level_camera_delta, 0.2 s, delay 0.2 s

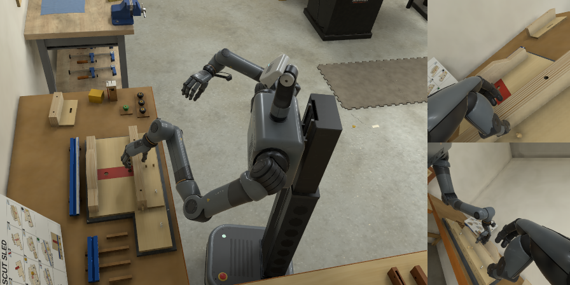R 5 1244 1463, -41 74 -53, -44 -67 -59, 46, tips 16 15 123, 26 77 124, 6 78 124, -15 78 121. L -219 1362 1171, -1 100 2, 98 1 19, 43, tips 17 -16 124, 26 -76 125, 6 -76 125, -15 -75 121. Base. Camera 1454, 6 72 69, 100 -8 0

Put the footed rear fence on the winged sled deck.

R500500500500500500501t500499500i500500500m500500500r500500500 L500482500500500500499t500498500i500500500m500500500r500500500 B500500500
